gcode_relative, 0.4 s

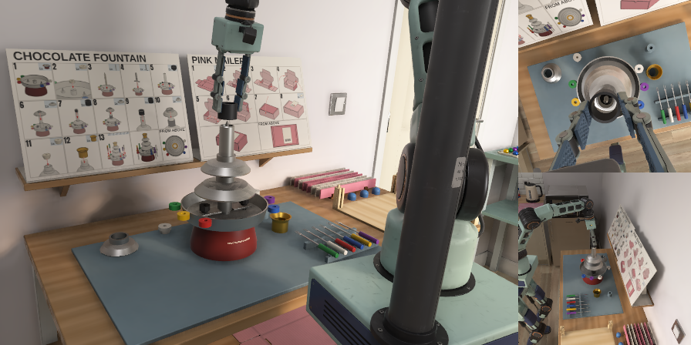R 541 133 1222, 19 4 -98, 18 -98 0, 43. Base. Camera -390 497 1358, 86 -42 -29, -42 -90 5

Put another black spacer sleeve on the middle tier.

G91 G1 X0.1 Y-0.2 Z-5.6 A0.0 B0.0 C0.0 S34.3
